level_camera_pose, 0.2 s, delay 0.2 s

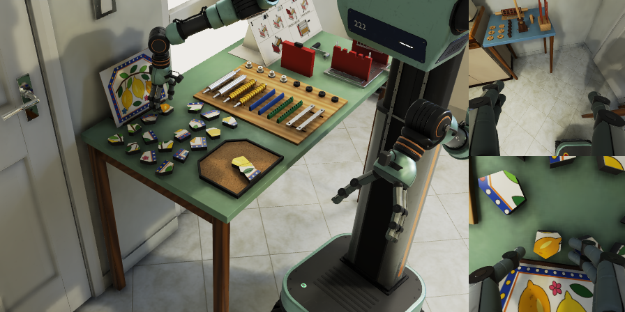R -225 1093 1647, 0 100 0, -45 0 -89, 67, tips 0 -43 145, 12 42 146, -12 42 147. L 283 832 842, -53 70 -48, -62 8 78, 126, tips 0 75 145, 12 -74 147, -12 -74 147. Base. Camera 1130, 1 63 78, 100 -2 0
R444773662500600500455500411067t500500500i500500500m500500500 L571708460447570452438508578126t500500500i500500500m500500500 B500500500

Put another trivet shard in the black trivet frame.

R444778662500600500455500411054t500508500i500492500m500492500
